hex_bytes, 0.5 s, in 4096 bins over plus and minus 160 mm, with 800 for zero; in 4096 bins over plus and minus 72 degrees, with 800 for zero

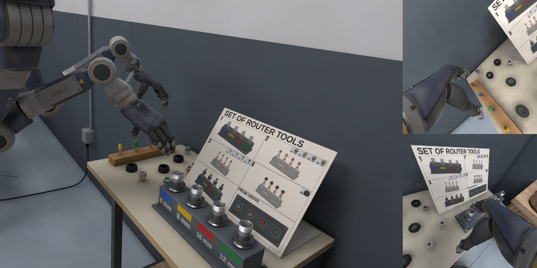R -106 330 814, 7 94 34, 95 4 -30, 96, tips 15 -12 123, 21 106 124, 4 106 125, -13 107 122, -28 104 102. L -158 310 1107, 0 100 0, -89 0 -45, 96, tips 15 12 123, 21 -106 124, 4 -106 125, -13 -107 122, -28 -104 102. Base. Camera 529, 4 34 94, 99 -11 0

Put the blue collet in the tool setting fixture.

8008008008008008002F28008008007BD80080080E5496B380D5397338336008407FE7F6802800800800000800800800800800800800800800800800800800800800800800800
